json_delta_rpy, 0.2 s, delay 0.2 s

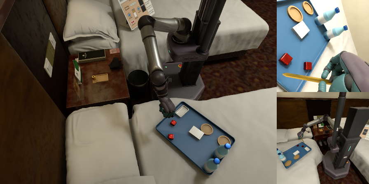R 287 602 670, 25 22 -94, -69 73 -2, 0, tips 17 35 106, 19 56 108, 6 43 70, -10 41 62, -21 40 56. Base. Camera 476 1062 1546, -5 -59 -80, -100 10 -1

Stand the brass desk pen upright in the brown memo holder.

{"arm": {"position": {"x": 32.6, "y": -30.1, "z": 17.4}, "rotation": {"roll": 1.8, "pitch": -2.7, "yaw": -5.7}}}
